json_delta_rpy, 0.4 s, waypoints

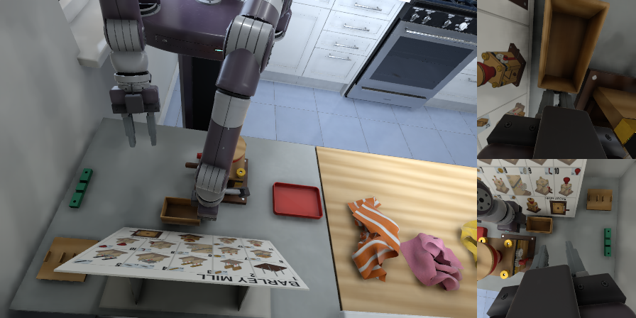R 458 -86 233, 48 12 -87, 26 -97 0, 36. L 547 88 31, 1 -1 -100, -100 0 -1, 15. Base. Camera 804 91 716, -56 9 -83, -5 99 15

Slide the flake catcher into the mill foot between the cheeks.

{"left": {"position": {"x": 0.3, "y": -0.7, "z": 23.9}, "rotation": {"roll": 0.0, "pitch": 0.1, "yaw": 1.5}, "grip": 0.00}, "base": {"forward": 0.0, "left": -0.1, "turn_left": 0.0}}
